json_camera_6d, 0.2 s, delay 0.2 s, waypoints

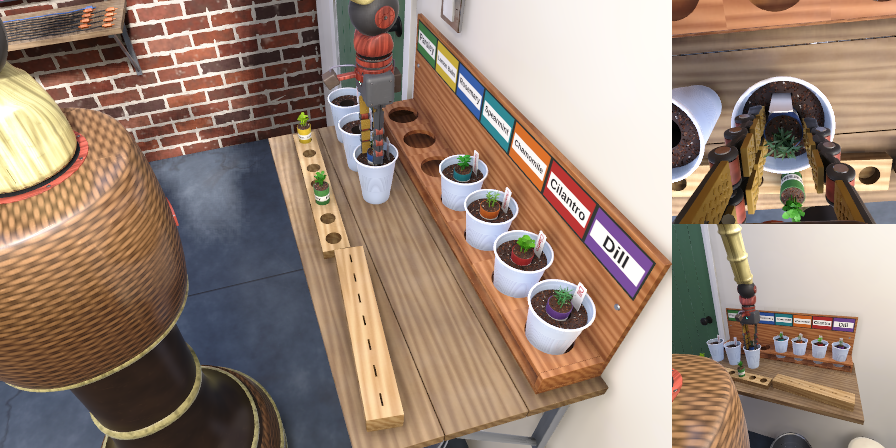R 79 -153 995, 6 71 70, 21 68 -71, 32. Base. Camera 722, -6 -71 -70
{"arm": {"position": [0.079, -0.153, 0.995], "rotation": [0.976, -0.189, 0.105, 0.207, 0.678, -0.706], "gripper": 0.032}, "base": [0.000, 0.000, 0.000]}

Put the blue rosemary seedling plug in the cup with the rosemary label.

{"arm": {"position": [0.078, -0.148, 1.000], "rotation": [0.976, -0.194, 0.102, 0.209, 0.679, -0.703], "gripper": 0.039}, "base": [0.000, -0.001, 0.000]}
